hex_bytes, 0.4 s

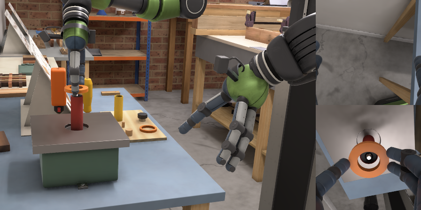R -188 237 956, 0 100 0, -15 0 99, 51, tips 0 -35 145, 12 33 146, -12 34 147. L 93 246 632, -56 79 -23, -38 -1 92, 126, tips 0 75 145, 12 -74 147, -12 -74 147. Base. Camera 466, 1 28 96, 100 -5 0

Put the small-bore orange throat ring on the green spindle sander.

8068118B4824809800B57800800800800800800800800800800800800800800800000800800800800800800800800800800800800
